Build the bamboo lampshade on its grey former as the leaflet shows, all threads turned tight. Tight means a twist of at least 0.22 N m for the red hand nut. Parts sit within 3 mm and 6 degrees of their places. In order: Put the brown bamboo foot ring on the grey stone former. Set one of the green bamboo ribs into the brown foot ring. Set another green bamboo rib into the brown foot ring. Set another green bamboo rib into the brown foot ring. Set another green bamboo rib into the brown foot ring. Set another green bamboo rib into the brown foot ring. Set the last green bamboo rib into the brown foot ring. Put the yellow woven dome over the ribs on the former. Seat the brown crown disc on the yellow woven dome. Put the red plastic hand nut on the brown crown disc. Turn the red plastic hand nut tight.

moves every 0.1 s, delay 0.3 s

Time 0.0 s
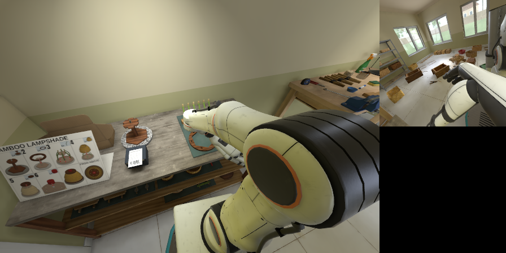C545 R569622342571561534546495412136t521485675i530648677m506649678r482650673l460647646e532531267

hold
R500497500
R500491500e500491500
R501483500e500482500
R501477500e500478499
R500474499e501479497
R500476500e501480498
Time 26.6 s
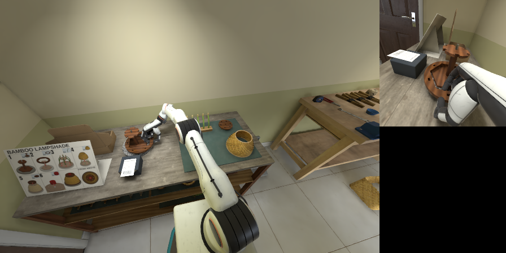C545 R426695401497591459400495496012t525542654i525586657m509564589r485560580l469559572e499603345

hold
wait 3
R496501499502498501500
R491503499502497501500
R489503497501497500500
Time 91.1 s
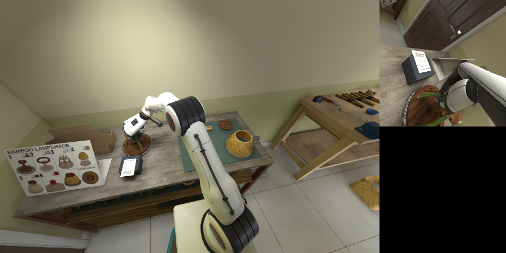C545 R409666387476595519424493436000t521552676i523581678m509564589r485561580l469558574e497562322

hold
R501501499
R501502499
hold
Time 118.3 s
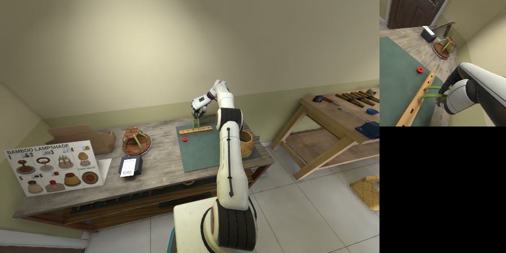C545 R517666444494599510402496480000t521551676i524579678m509562595r486558584l470557576e541589348

R502493480t502509498m500501497r499502498l500501499
R500498493
hold
hold
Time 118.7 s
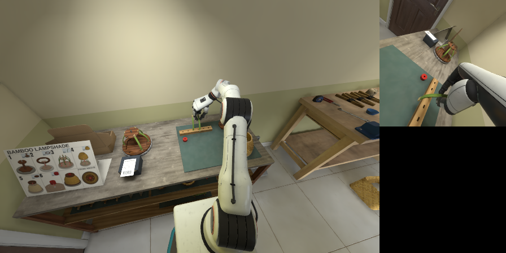C545 R518661432494599511402497480000t521551676i523579678m509562591r486559581l469559573e542570338

hold
B500507500
B499518500
B499531500
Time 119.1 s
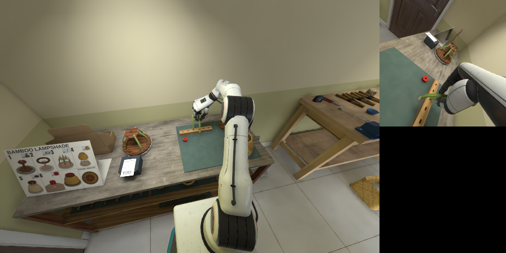C545 R518660430494599510402496480000t522551676i523579678m509563589r486560580l469559572e542569337

B499542500
B499550500
B499558500
B499562500
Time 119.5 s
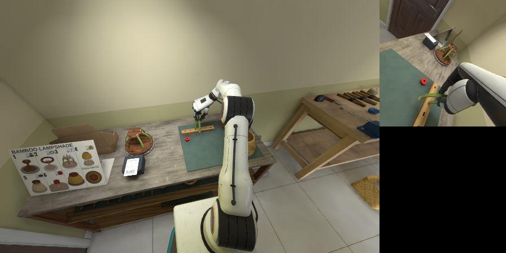C545 R517660430494599510402496480000t522551676i523579678m509563589r486560580l469559572e541569337

B499562500
B499561500
B499558500
B499550500
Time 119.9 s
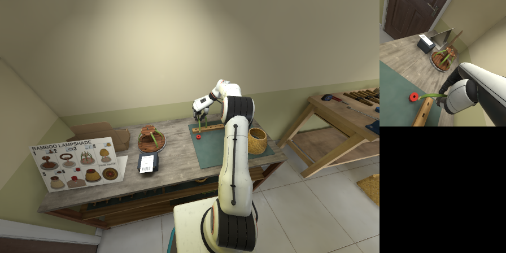C545 R518660430494599510402496480000t522551676i523579678m509563589r486560580l469559572e542569337

B499541500
B500530500
B500518500
hold
